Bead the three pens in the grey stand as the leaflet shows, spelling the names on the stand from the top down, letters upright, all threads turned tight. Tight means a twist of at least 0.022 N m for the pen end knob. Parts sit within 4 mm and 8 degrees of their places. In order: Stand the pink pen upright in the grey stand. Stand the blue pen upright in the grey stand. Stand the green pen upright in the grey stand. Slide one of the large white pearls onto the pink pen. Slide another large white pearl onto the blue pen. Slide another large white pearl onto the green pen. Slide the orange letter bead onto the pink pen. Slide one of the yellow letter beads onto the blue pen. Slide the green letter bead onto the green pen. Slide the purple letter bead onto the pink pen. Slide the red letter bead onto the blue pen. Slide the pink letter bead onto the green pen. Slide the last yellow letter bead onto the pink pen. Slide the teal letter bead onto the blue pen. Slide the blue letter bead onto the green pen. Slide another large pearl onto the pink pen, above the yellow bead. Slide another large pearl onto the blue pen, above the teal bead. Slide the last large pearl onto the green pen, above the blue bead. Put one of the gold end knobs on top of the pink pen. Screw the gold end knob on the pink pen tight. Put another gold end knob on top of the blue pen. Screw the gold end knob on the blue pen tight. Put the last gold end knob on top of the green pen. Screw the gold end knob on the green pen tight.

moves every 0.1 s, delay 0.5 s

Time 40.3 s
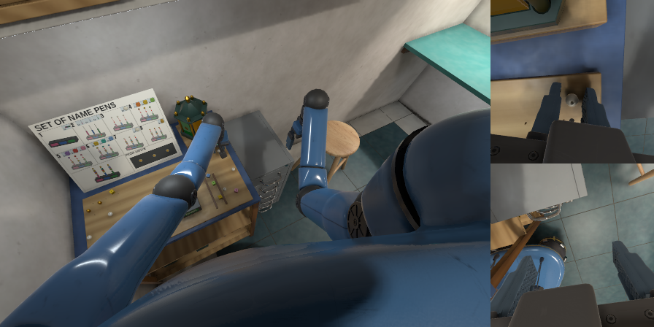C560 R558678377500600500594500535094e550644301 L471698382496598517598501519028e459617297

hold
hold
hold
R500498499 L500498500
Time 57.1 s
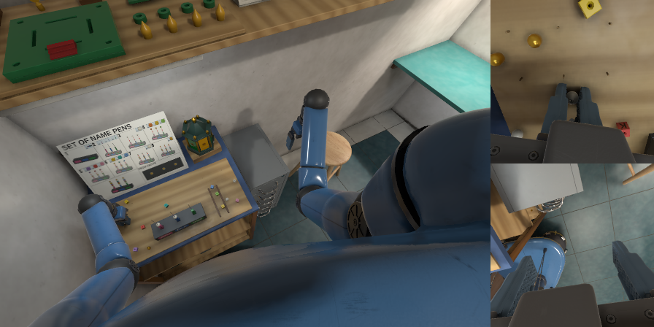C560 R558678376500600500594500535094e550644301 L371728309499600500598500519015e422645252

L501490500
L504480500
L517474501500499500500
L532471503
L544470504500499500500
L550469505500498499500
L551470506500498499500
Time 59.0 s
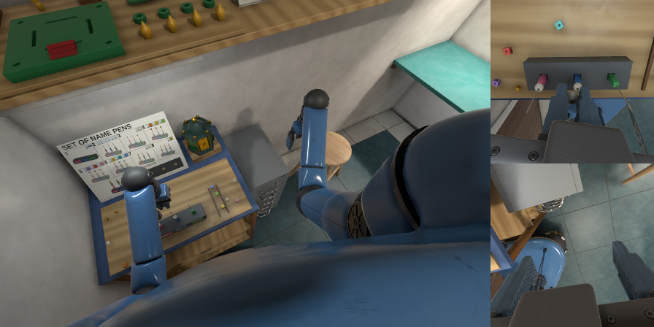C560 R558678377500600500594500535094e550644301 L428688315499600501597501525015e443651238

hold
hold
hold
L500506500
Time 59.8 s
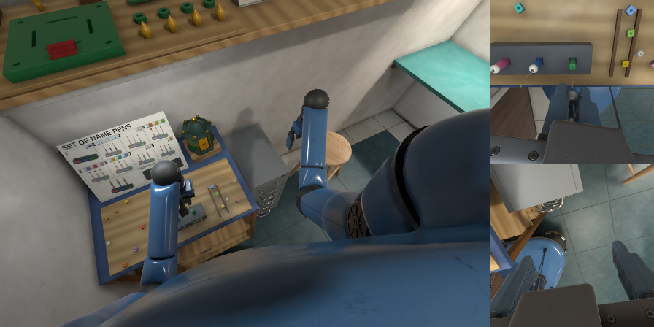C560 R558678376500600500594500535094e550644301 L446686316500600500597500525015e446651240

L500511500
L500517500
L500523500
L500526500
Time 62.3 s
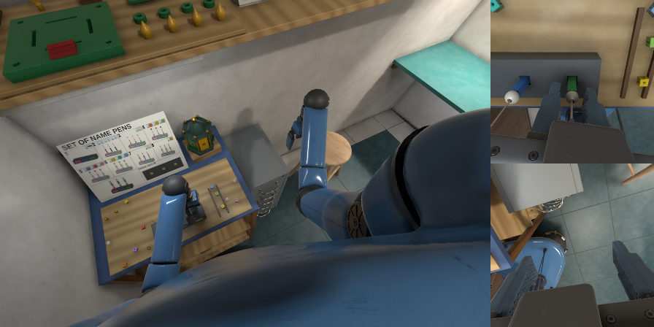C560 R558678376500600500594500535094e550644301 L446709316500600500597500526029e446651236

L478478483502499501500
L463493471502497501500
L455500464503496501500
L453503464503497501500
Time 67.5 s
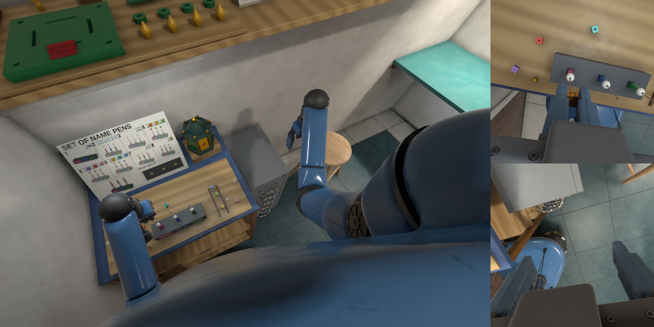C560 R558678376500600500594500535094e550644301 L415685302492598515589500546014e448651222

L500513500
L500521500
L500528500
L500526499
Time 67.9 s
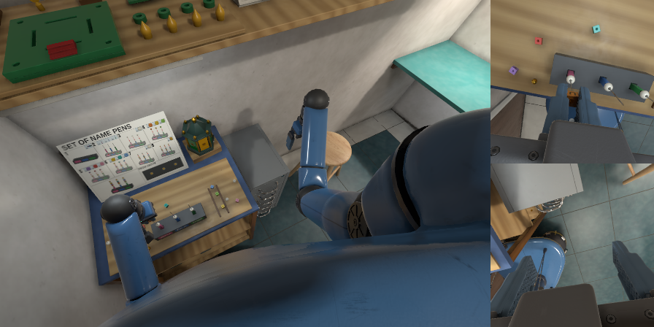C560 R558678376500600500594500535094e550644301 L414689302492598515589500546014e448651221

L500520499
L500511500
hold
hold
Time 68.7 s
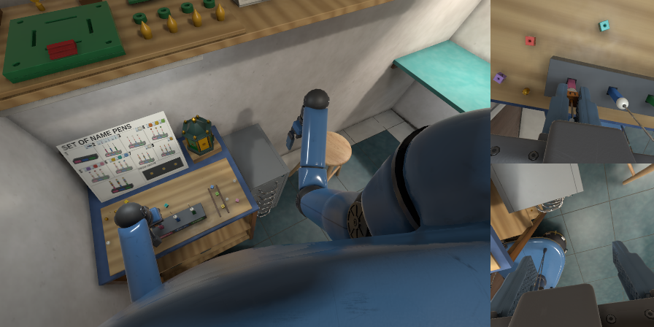C560 R558677376500600500594500535094e550644301 L414705302492598515589500546014e449651219

hold
hold
hold
hold
hold
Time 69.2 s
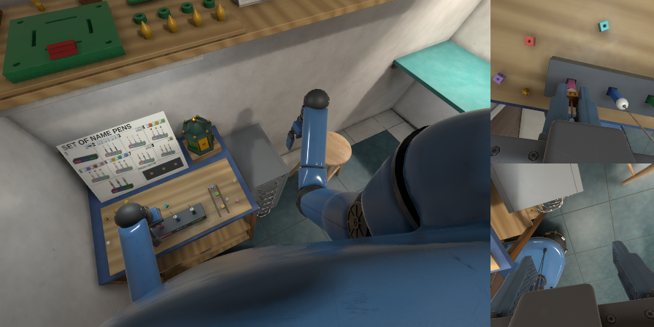C560 R558678376500600500594500535094e550644301 L414704302492598515589500546019e449651219

L496500507
L491500516500499500500
L483502524500498500500
L475504528500496500500
L464508527500492500500
L456512524500488501500
L452513522500486501500
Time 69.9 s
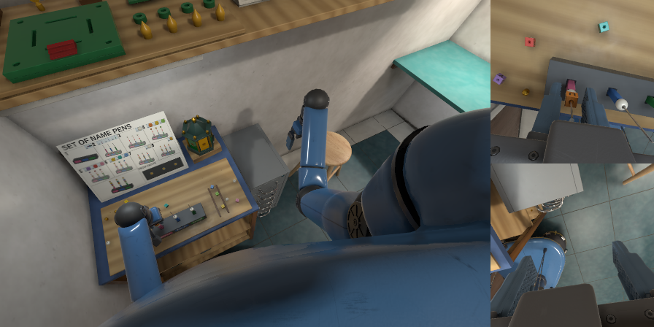C560 R558677377500600500594500535094e550644301 L414705303492598515589500546028e448651220

L450514522500485500500
L449514522501485500500
L451514522501485501500
L457514519500487501500
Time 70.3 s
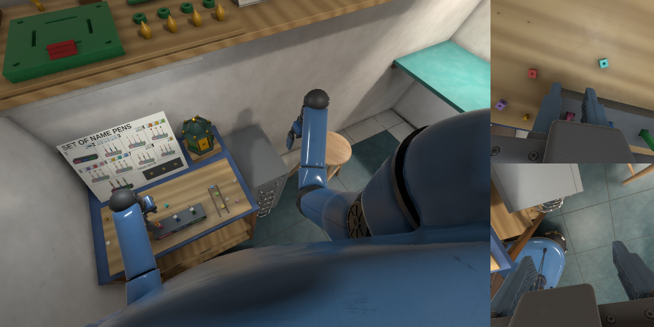C560 R558678376500600500594500535094e550644301 L403707314491599515585500553028e442651233

L464513516500489500500
L477513510500493500500
L490513504501497501500
L498508500
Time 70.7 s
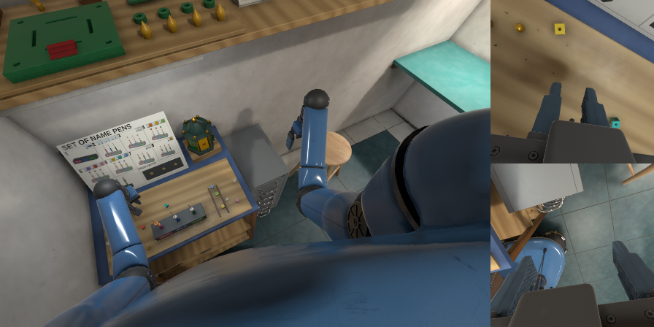C560 R558677377500600500594500535094e550644301 L381713324488598512572500570028e431647250

L500502500
L500500500500500500500
hold
hold
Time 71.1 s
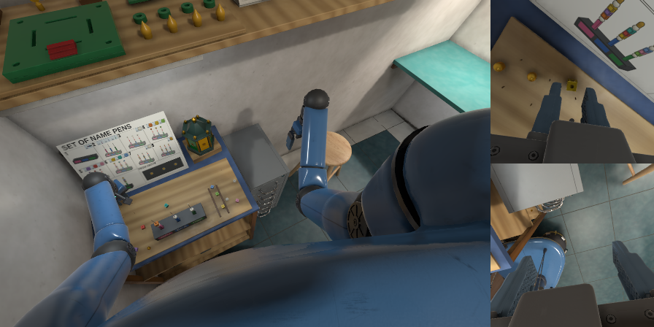C560 R558678376500600500594500535094e551644301 L366719331486599510560500580028e419639263

L501507500
L501513501
L501513501
L500509500500500500483
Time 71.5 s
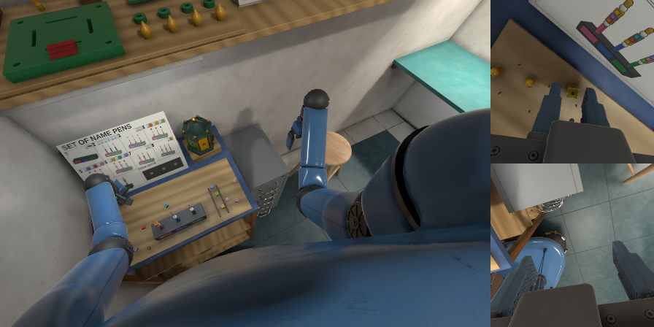C560 R558677377500600500594500535094e550644301 L365722332485598511559500581028e418639264

L500505500
L500502500
hold
L500500499
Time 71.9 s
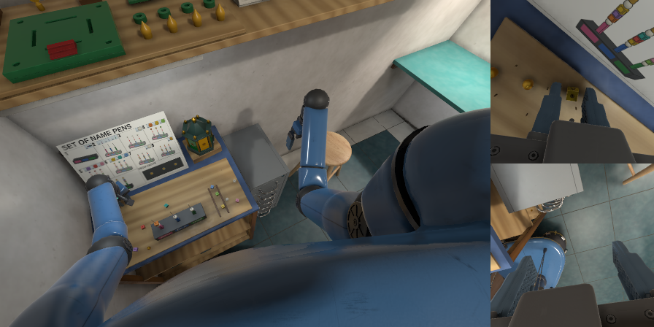C560 R558678376500600500594500535094e550644301 L365725332486598510559500581028e417638266

hold
L500500500500500500496
hold
hold
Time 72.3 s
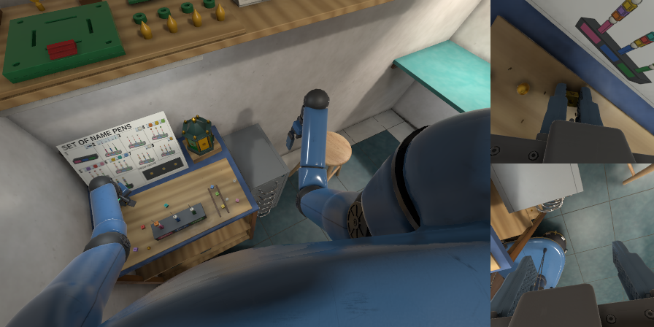C560 R558678376500600500594500535094e550644301 L365728332486598510559500581013e416637267

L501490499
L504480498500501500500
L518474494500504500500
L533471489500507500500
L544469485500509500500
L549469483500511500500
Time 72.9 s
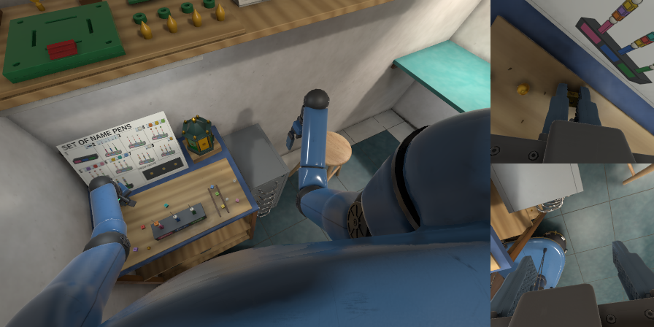C560 R558678376500600500594500535094e550644301 L365727332486598510559500581014e416637267

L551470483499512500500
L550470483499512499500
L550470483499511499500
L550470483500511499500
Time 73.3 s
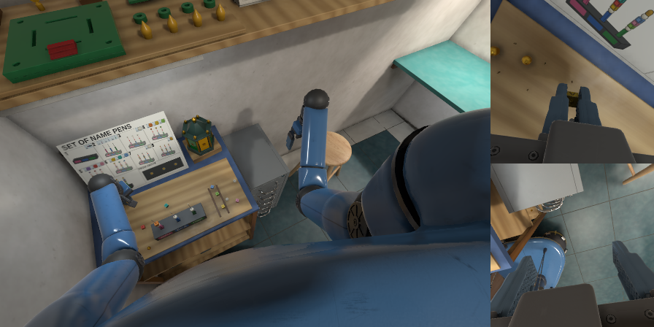C560 R558678376500600500594500535094e551644301 L375715329486598512565500576014e425644258

L550470483500512499500
L550471482499511500500
L546476484499509500500
L540484486500506499500
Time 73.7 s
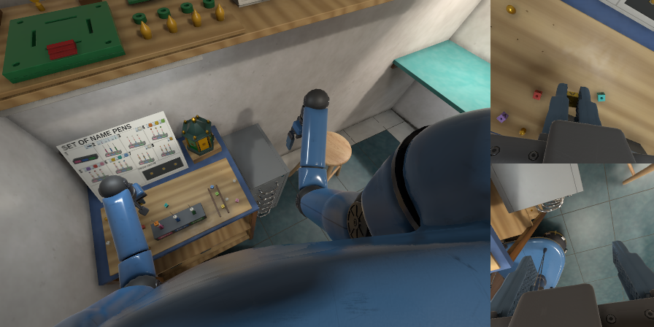C560 R558678376500600500594500535094e550644301 L396702321488598514577500564014e437650243

L531492489500504499500
L521497493
L511499497
hold
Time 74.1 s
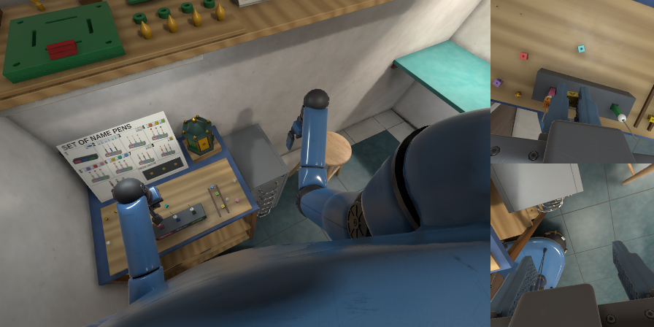C560 R558677377500600500594500535094e550644301 L418689314490598515586501551014e444651231

hold
hold
L500505500
L500510500
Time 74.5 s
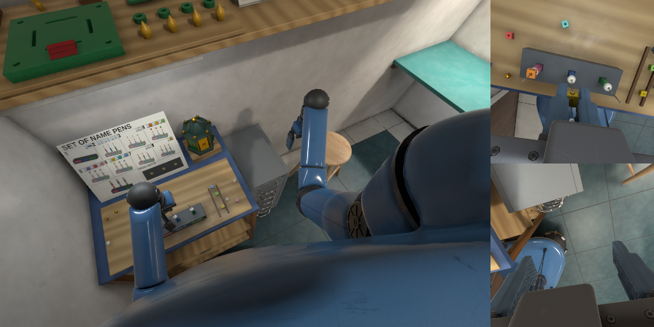C560 R558677377500600500594500535094e550644301 L430685310491598516588501547014e446652225

L500510500
L500508500
L500510500
L500514500
L500521500
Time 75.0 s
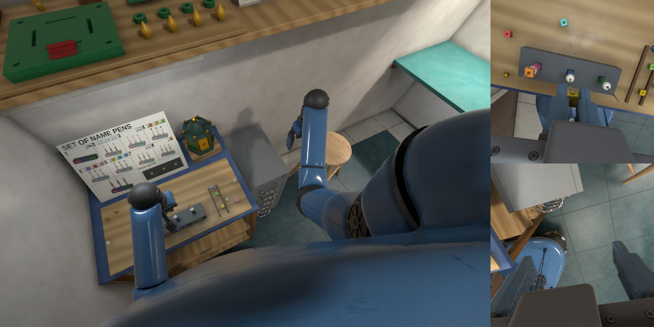C560 R558678376500600500594500535094e550644301 L430686310491598516588500547014e446652224

L500527500
L500527499
L500521499
L500511500
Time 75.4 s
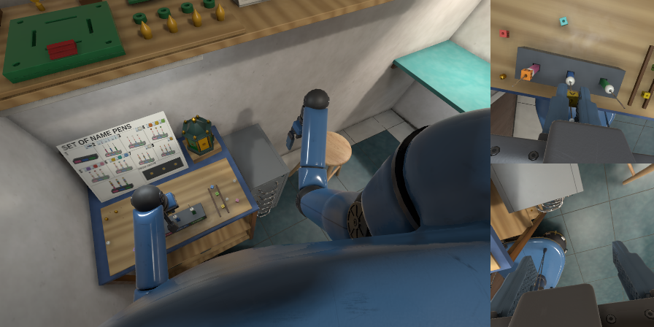C560 R558678376500600500594500535094e550644301 L430691310491598516588500547014e446652223

hold
hold
hold
hold
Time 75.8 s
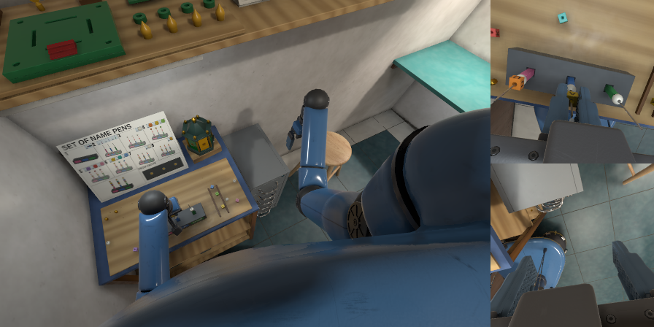C560 R558678376500600500594500535094e550644301 L430702310491598516588500547014e446651222

L500500499500500500514
L500499500
L500499500
hold
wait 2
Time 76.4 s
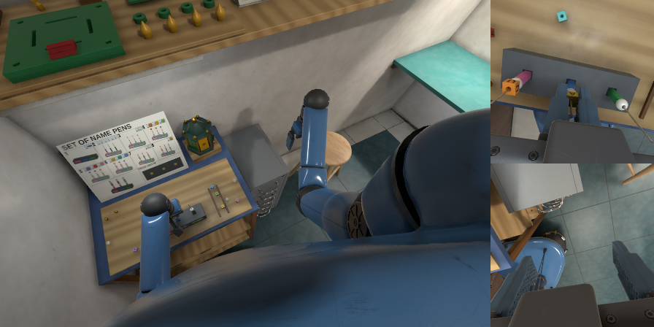C560 R558678376500600500594500535094e550644301 L430705310491598516588500547014e446651221

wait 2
R492503497501495500497 L504496492
R482508493502490501490 L508491482
R471512489504484502500 L506486472499501500500
R461516485505478503482 L501481465499502499500
R454519482505474504500 L487476461498504498500
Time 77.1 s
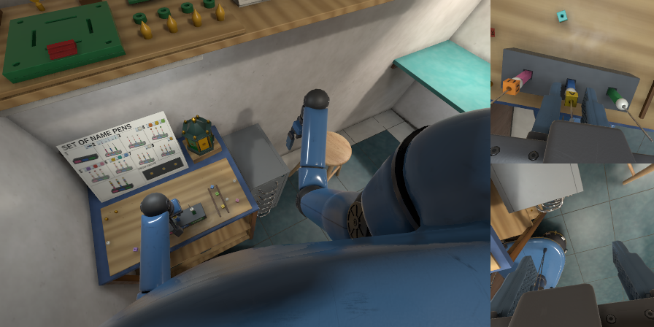C560 R558678376500600500594500535094e550644301 L430704310491598516588500547028e446651221

R449521481506472505492 L474473460497506498500
R448522481505472506500 L471474463496506499500
R448523481504472507492 L474477468496505499500
R448522481504471507500 L480483477497504500500
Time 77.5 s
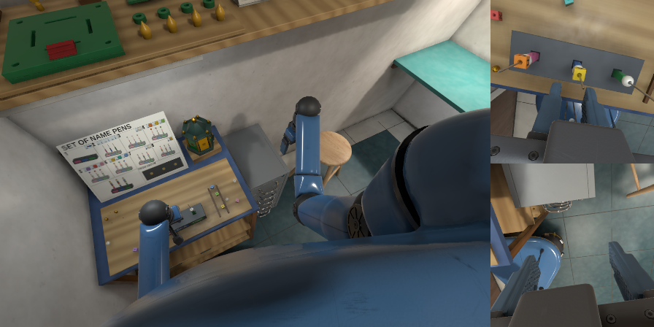C560 R548682373498600504585500552079e548646296 L432700300492599515589501546028e447651214

R448522480503471507491 L486489485498503500500
R448522479502471508500 L493495492
R448522478501471508492 L497498498
R448521478501471508500
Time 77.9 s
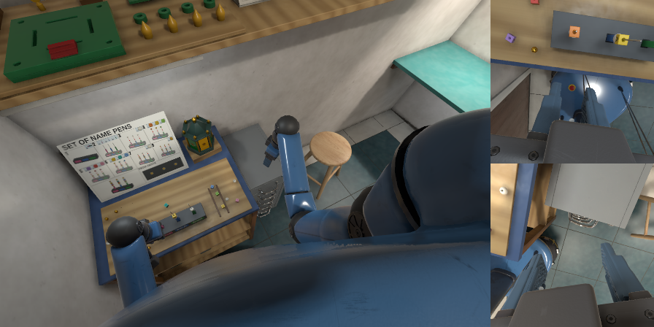C560 R526691365488599508556500583061e545649284 L422688284495599512592500538028e454649205

R448521479500471508492
R449522478498472508500
R450521478498472508494
R455519480498474507500
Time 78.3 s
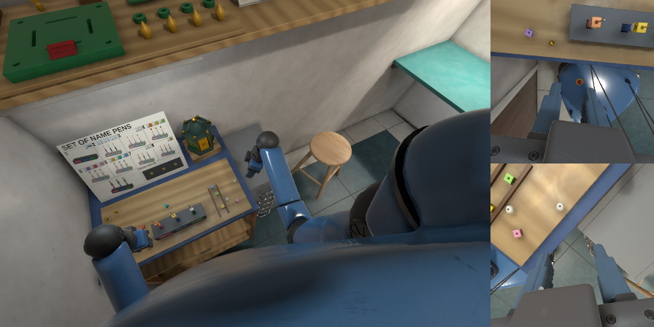C560 R503701356474597504515500599044e543650278 L417684278497599510594500535028e458648206

R462518483498479506500
R476517490498487504500
R490515496499494502500
R497508499
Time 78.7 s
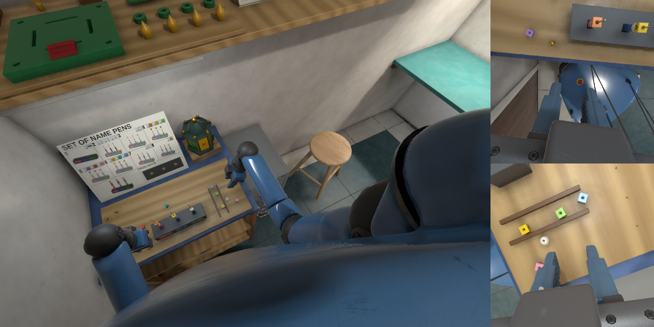C560 R480711346465593489472501596029e539650281 L417684278496599510594500535028e457648206

hold
R500499501500500500500
hold
R500501500
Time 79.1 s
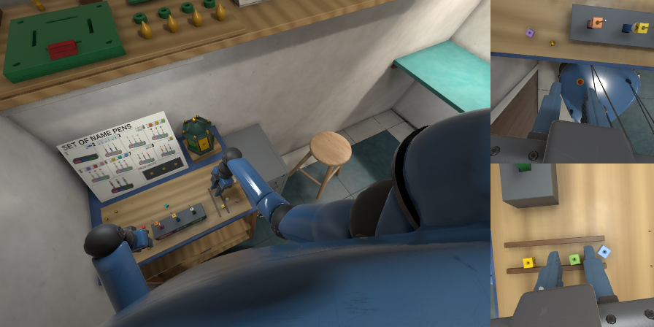C560 R467719340463590477447500585029e532647288 L417684278496599510594500535028e458648206

R501507500
R501513499
R500512500
R500509500500500500482
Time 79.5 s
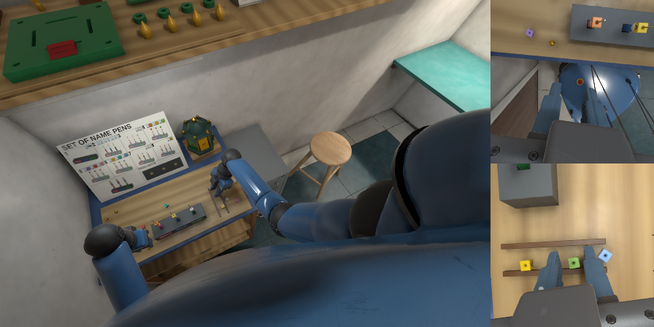C560 R466721340463590477446500584029e530647289 L417684278496599510594500535028e457648206

R500506500
hold
hold
R500500499
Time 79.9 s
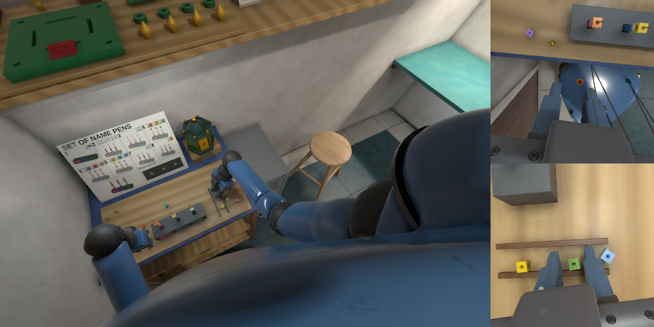C560 R467724340463590476446500584029e530646290 L417684278496599510594500535028e458648206

hold
R500500500500500500496
hold
hold
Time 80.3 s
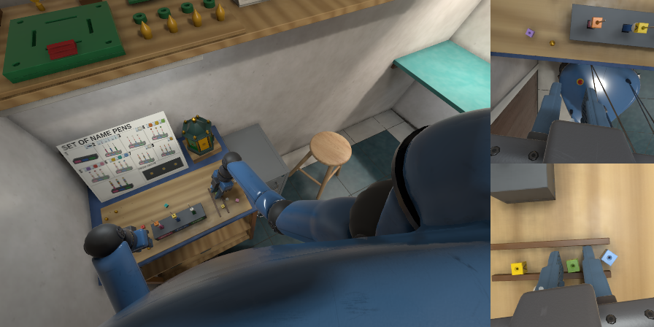C560 R467727340463590476446500584019e529646291 L417684278496599510594500535028e458648206

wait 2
R500490499
R499479498
R493469491
R485461484500502500500
R480456478500503500500
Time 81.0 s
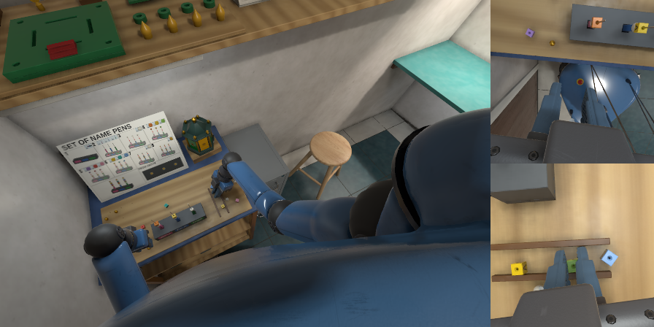C560 R467727340463590476446500584014e529646291 L417684278496599510594500535028e458648206

R478453474499503500500
R477452473499503500500
R476454474499503500500
R476462474499502501500
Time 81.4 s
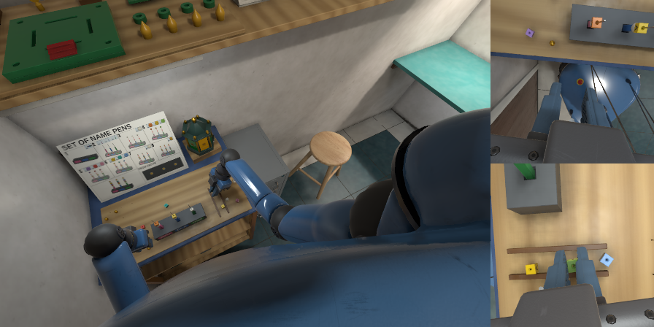C560 R464716337463590477447500585014e531647287 L417684278496599510594500535028e457648206

R477472474499502501500
R481485479
R486494485
R493498492
